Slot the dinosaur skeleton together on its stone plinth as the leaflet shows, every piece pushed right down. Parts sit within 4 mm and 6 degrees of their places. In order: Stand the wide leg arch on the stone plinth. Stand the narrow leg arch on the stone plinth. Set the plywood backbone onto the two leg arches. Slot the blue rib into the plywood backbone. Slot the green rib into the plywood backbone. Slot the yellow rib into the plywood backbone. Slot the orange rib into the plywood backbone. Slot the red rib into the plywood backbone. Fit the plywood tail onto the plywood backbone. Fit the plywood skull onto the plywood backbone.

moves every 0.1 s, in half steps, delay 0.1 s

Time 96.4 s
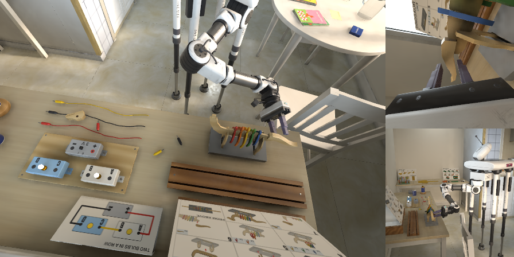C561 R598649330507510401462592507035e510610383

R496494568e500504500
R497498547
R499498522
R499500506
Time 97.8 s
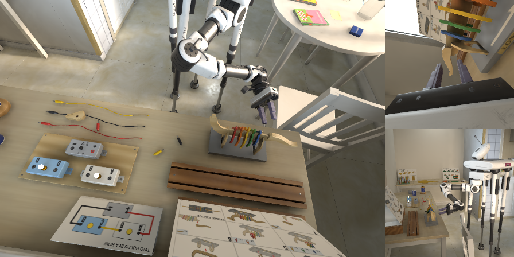C561 R586648343506510401462592507035e499611385

B477467500
B475464500
B473461500
B472458500
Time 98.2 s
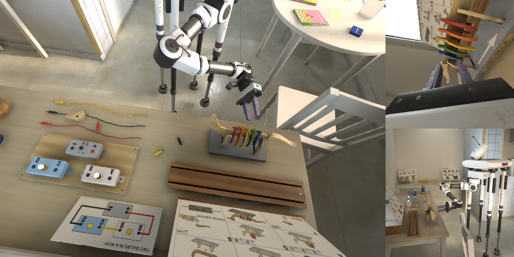C561 R570648346507510401462592507035e486611388

B471457499
B470456499
B469456500
B469456500
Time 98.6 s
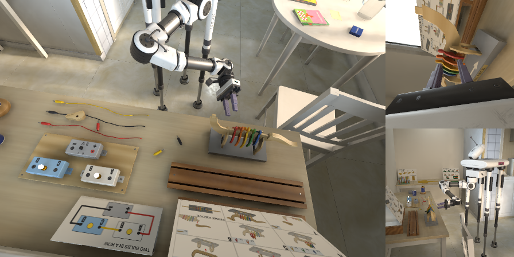C561 R545648352506510401462592507035e458611394

B470457500
R500500500 B471458500
B472460500
B474462500
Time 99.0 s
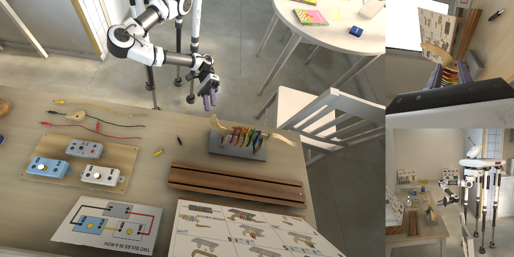C561 R524648356506510401462592507035e437611399

B476465500
B478468500
B481472500
B484476500
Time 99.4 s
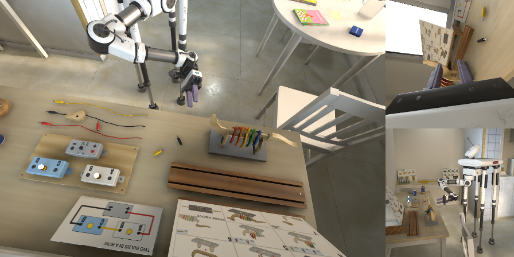C561 R507648360506510401462592507035e421611403

B487481500
B490486500
B493490500
hold
